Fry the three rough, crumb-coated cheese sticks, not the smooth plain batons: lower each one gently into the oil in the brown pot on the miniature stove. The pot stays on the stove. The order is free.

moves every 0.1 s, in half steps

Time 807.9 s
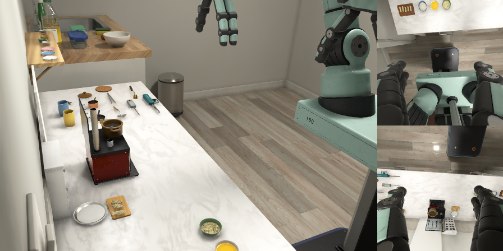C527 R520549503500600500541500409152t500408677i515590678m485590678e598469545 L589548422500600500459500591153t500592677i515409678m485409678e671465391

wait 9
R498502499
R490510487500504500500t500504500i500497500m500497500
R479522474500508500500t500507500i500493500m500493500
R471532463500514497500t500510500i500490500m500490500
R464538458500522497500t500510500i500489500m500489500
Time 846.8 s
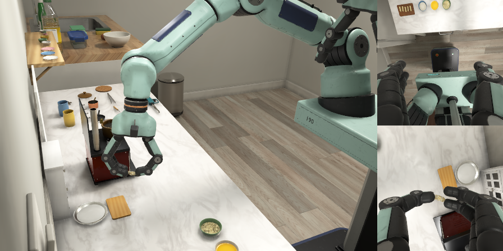C527 R467631437492597477400491497018t500477658i515516659m485519660e540520492 L589548422500600500459500591153t500592677i515409678m485409678e671465391

R524462558498536499500
R518462559500536497500
R507460560500534497500
R494458564498534499500
R476460565498534499500
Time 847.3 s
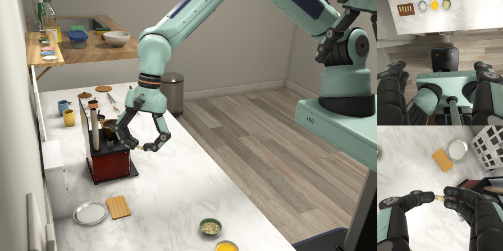C527 R470620454485597479405492530018t500477658i515516659m485519660e548504500 L589548422500600500459500591153t500592677i515409678m485409678e671465391

R456462564498534499500
R442466564500536500500
R436468562500536500500
R438474556499534502500
R441480551499532502500
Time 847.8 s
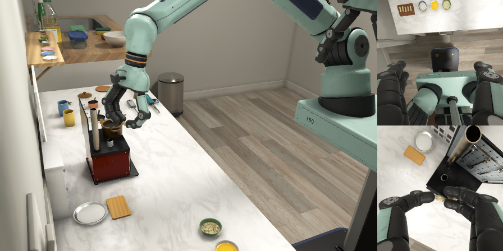C527 R455611471479596484420493560018t500477658i515516659m485519660e547504503 L589548422500600500459500591153t500592677i515409678m485409678e671465391

R450486542499528502500
R458490536499524502500
R469500527500520500500
R479510517500514500500
R488510509
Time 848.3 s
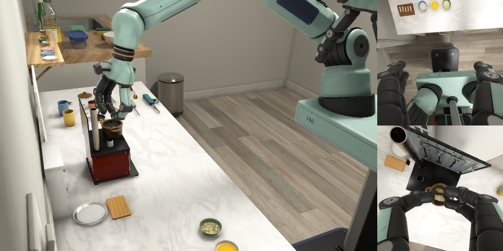C527 R445610480476596488434493575018t500477658i515516659m485519660e543510503 L589548422500600500459500591153t500592677i515409678m485409678e671465391

hold
hold
hold
R500512500502502501500
R500524500
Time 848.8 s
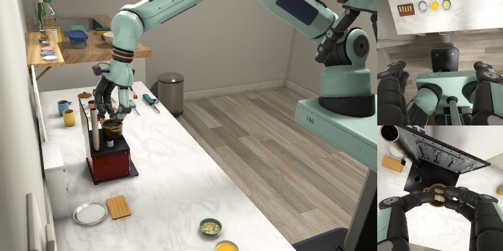C527 R444611480475596488435493576018t500477658i515516659m485519660e542511503 L589548422500600500459500591153t500592677i515409678m485409678e671465391

R498526499500500503500
R500518500
hold
hold
hold
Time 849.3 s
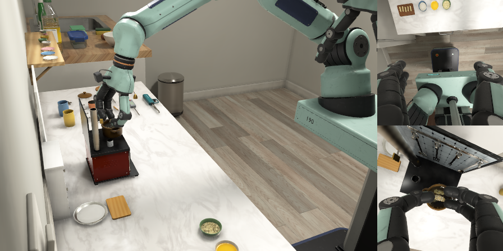C527 R444615480474596488435492576018t500477658i515516659m485519660e542512503 L589548422500600500459500591153t500592677i515409678m485409678e671465391

R500500500t500501500m500498499
Rt500499500m500499500
Ri500501500m500501500
hold
Rt500499500i500502500m500502500
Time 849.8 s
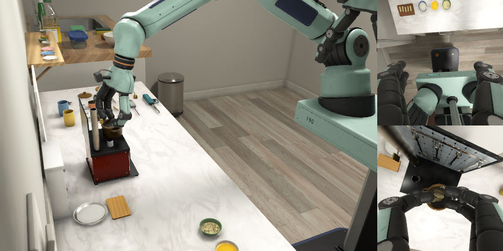C527 R444615480474596488435492576019t500476658i515517659m485520660e542512503 L589548422500600500459500591153t500592677i515409678m485409678e671465391

Rt500496500i500508500m500505500
Rt500494500i500510501m500508500
Rt500495500
Rm500504500
hold
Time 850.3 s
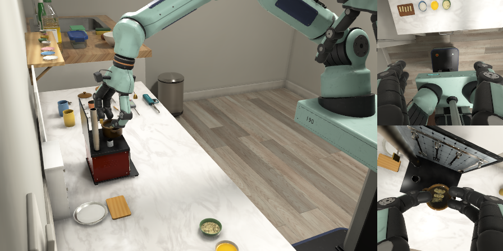C527 R444615480474596488435492576034t500471658i515527660m485527660e542512503 L589548422500600500459500591153t500592677i515409678m485409678e671465391

Ri500501500
hold
hold
hold
R502486501
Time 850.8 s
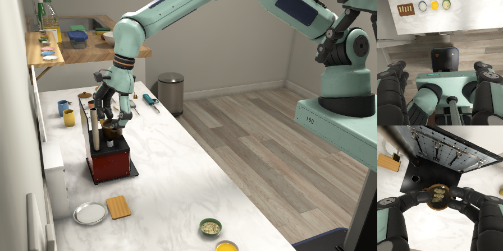C527 R444615480474596488435492576034t500470658i515527660m485527660e542512503 L589548422500600500459500591153t500592677i515409678m485409678e671465391

R508468503
R521454509
R533448515
R550446523
R563450530
